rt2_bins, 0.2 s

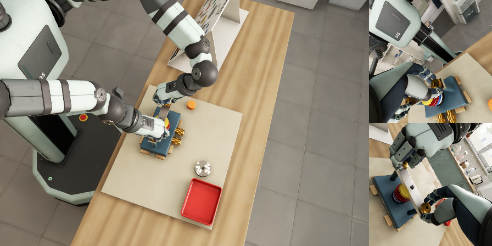R 471 -55 129, -1 0 -100, 95 31 -1, 23, tips 8 20 104, 22 54 105, 6 57 106, -8 35 49. L 471 67 130, -1 -1 -100, 96 26 -1, 23, tips 16 -21 105, 20 -57 105, 4 -56 105, -9 -34 49. Base. Camera 624 -369 936, -9 42 -90, 95 31 5

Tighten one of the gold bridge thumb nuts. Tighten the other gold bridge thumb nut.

0 128 128 128 128 128 127 176 128 126 128 128 130 128 128 130 128 128 128 128 128 128 128 128 128 127 174 128 130 128 128 126 128 128 126 128 128 128 128 128 128 128
